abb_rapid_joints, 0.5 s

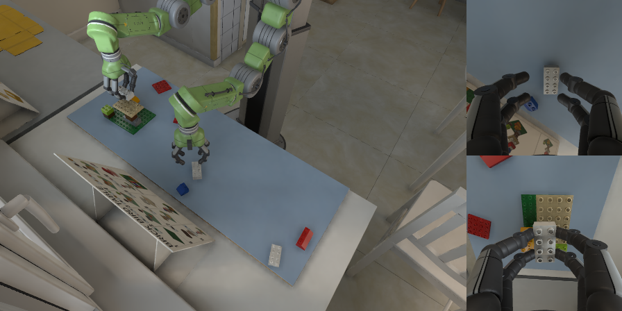R joints -22 26 44 41 120 147 118, 583 1 152, -1 -2 -100, 91 42 -2, 25, tips 18 -19 146, 18 21 146, -18 21 146, -18 -20 146. L joints 19 4 38 75 111 159 64, 498 342 87, 0 0 -100, -89 46 0, 44, tips 18 30 146, 18 -30 146, -18 -30 147, -18 30 147. Torso joints 657. Base. Camera 743 884 919, -36 -46 -81, -83 55 6
T_ROB_R: MoveAbsJ [-21.7,26.3,43.7,41.2,120.2,146.7,117.5], vmax, fine, tool0;
T_ROB_R: g_MoveTo 24.5;
T_ROB_R: Set_thumb [18.3,-19.1,145.8];
T_ROB_R: Set_index [18.4,21.4,146.0];
T_ROB_R: Set_middle [-18.4,21.1,146.0];
T_ROB_R: Set_ring [-18.4,-19.5,145.7];
T_ROB_L: MoveAbsJ [19.1,3.8,38.2,74.9,110.6,159.0,64.1], vmax, fine, tool0;
T_ROB_L: g_MoveTo 43.8;
T_ROB_L: Set_thumb [18.4,30.0,146.5];
T_ROB_L: Set_index [18.4,-29.8,146.4];
T_ROB_L: Set_middle [-18.4,-29.9,146.6];
T_ROB_L: Set_ring [-18.4,29.6,146.9];
Set_torso [656.8];
Set_base [0.0,0.0,0.0];

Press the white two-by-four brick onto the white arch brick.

T_ROB_R: MoveAbsJ [-23.1,30.9,36.4,42.8,124.3,141.9,124.9], vmax, fine, tool0;
T_ROB_R: g_MoveTo 10.1;
T_ROB_R: Set_thumb [18.3,10.3,130.0];
T_ROB_R: Set_index [18.4,-21.3,119.3];
T_ROB_R: Set_middle [-18.4,-21.7,120.2];
T_ROB_R: Set_ring [-18.4,20.7,122.2];
T_ROB_L: MoveAbsJ [21.9,4.7,35.2,76.1,113.1,155.9,64.2], vmax, fine, tool0;
T_ROB_L: g_MoveTo 44.0;
T_ROB_L: Set_thumb [18.4,30.1,146.4];
T_ROB_L: Set_index [18.4,-29.9,146.4];
T_ROB_L: Set_middle [-18.4,-29.8,146.6];
Set_base [0.0,-0.1,0.0];
